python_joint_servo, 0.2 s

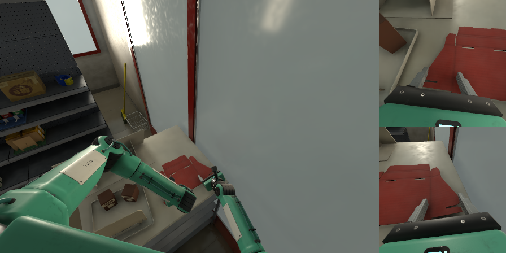R joints 9 -3 -25 69 23 -23 142, 617 23 25, 68 48 -55, 65 -74 17, 79. L joints 58 20 -124 91 30 -89 -39, 465 197 24, 40 53 -75, 67 -73 -16, 73. Torso joints 910. Base. Head 12 44. Camera 131 16 865, 70 15 -70, 21 -98 0
right.servo_j([0.154, -0.047, -0.430, 1.199, 0.405, -0.410, 2.476])
right.gripper.move(0.079)
left.servo_j([1.016, 0.348, -2.162, 1.580, 0.517, -1.547, -0.680])
left.gripper.move(0.073)
torso.move(0.910)
base.move(0.000, 0.000, 0.000)
head.move(0.210, 0.769)

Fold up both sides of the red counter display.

right.servo_j([0.095, -0.127, -0.372, 1.218, 0.157, -0.362, 2.443])
right.gripper.move(0.076)
left.servo_j([1.023, 0.277, -2.146, 1.480, 0.671, -1.610, -0.845])
left.gripper.move(0.076)
torso.move(0.908)
